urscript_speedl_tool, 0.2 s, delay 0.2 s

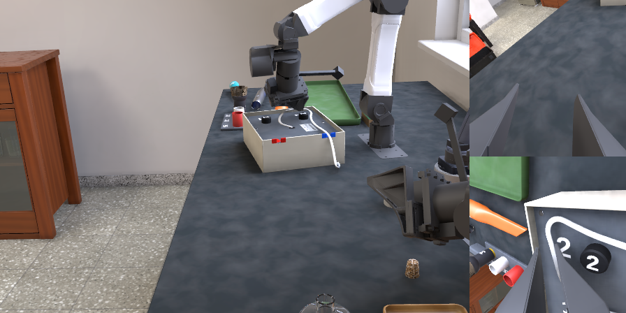R 155 381 1432, -3 83 55, 24 54 -80, 17. L 217 345 793, -72 37 59, 69 48 54, 61. Camera 478, -2 34 94, 100 5 0

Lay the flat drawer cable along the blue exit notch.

speedl(in_tool([0.046, -0.111, -0.058, -0.05, 0.21, 0.36]), a=5) # right
rq_move(74) # right
speedl(in_tool([0.083, 0.163, 0.131, -1.01, 0.11, 1.10]), a=5) # left
rq_move(68) # left
